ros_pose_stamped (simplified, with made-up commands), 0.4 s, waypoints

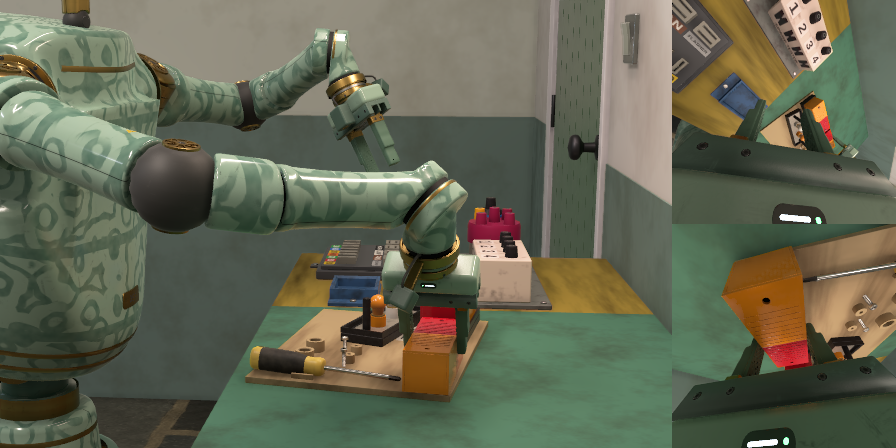R 603 -130 51, 3 43 -90, -100 6 0, 55. L 479 307 218, 45 -20 -87, 60 -65 46, 50. Base. Camera 691 -1354 414, -17 97 -17, 99 17 0
right_pose: {position: {x: 0.6032, y: -0.1300, z: 0.0512}, orientation: {x: -0.668, y: 0.710, z: 0.151, w: 0.162}}
right_gripper: {position: 0.0548}
left_pose: {position: {x: 0.4786, y: 0.3073, z: 0.2180}, orientation: {x: 0.892, y: 0.374, z: 0.174, w: 0.185}}
left_gripper: {position: 0.0497}
base: {forward: 0.0000, left: 0.0000, turn_left: 0.000}

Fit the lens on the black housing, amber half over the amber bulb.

right_pose: {position: {x: 0.6022, y: -0.1264, z: 0.1182}, orientation: {x: -0.642, y: 0.734, z: 0.144, w: 0.168}}
right_gripper: {position: 0.0507}
left_pose: {position: {x: 0.4784, y: 0.3073, z: 0.2180}, orientation: {x: 0.892, y: 0.374, z: 0.174, w: 0.185}}
base: {forward: 0.0000, left: -0.0001, turn_left: 0.000}
